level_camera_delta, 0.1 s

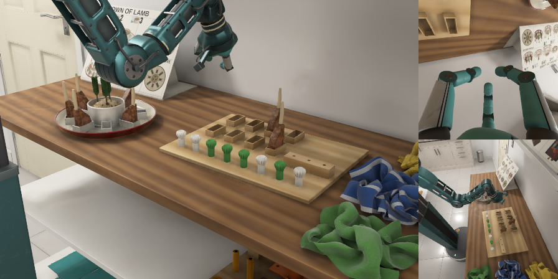R 22 339 1336, 3 62 78, -50 -67 55, 32, tips 0 -24 152, 21 12 152, -21 12 152. Base. Camera 1415, 0 40 92, 100 1 0

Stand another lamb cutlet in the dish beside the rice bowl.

R537500492484470477501t500500500i500500500m500500500 B500500500
